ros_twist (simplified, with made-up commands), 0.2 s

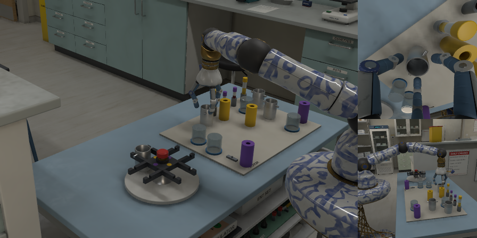R 649 -58 81, 1 0 -100, -88 -47 -1, 60, tips 0 -38 147, 33 19 146, -33 19 146. Base. Camera -310 1124 764, 61 -66 -44, -72 -69 3

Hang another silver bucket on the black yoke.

twist: {linear: {x: 0.000, y: 0.000, z: 0.000}, angular: {x: 0.00, y: 0.00, z: 0.00}}
gripper: {position: 0.044}
thumb: {thumb_x: 0.000, thumb_y: 0.046, thumb_z: 0.000}
index: {index_x: -0.038, index_y: -0.026, index_z: 0.000}
middle: {middle_x: 0.042, middle_y: -0.022, middle_z: -0.001}
cmd_vel: {linear: {x: 0.000, y: 0.000}, angular: {z: 0.00}}
